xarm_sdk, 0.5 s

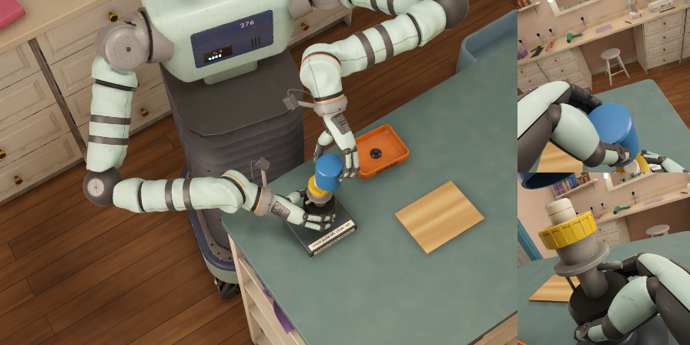R 474 59 95, -16 89 -42, 99 17 0, 62, tips 12 3 104, 17 77 105, 4 79 105. L 496 69 266, 22 -39 -89, -88 -47 -1, 47, tips 13 -8 105, 15 -68 105, 2 -67 105. Camera 1239 -251 1565, -51 12 -85, 34 94 -7
right.set_servo_cartesian([474.2, 59.1, 94.9, -179.9, -64.9, 99.9])
right.set_gripper_position(659)
right.move_thumb(12.4, 2.6, 104.3)
right.move_index(17.4, 76.8, 105.2)
right.move_middle(3.6, 78.6, 104.9)
left.set_servo_cartesian([495.6, 69.2, 265.8, -179.6, -26.6, -62.1])
left.set_gripper_position(492)
left.move_thumb(13.1, -8.3, 104.6)
left.move_index(15.3, -67.8, 104.9)
left.move_middle(2.4, -67.3, 105.3)

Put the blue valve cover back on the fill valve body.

right.set_servo_cartesian([474.6, 59.6, 94.9, -179.7, -64.9, 99.7])
right.set_gripper_position(501)
right.move_thumb(17.5, 54.3, 88.4)
right.move_index(16.9, 41.5, 99.2)
right.move_middle(4.1, 58.2, 102.0)
left.set_servo_cartesian([475.1, 55.8, 252.7, -180.3, -26.3, -62.8])
left.set_gripper_position(339)
left.move_thumb(15.2, -55.3, 86.6)
left.move_index(16.6, -35.8, 95.1)
left.move_middle(3.4, -47.6, 99.3)
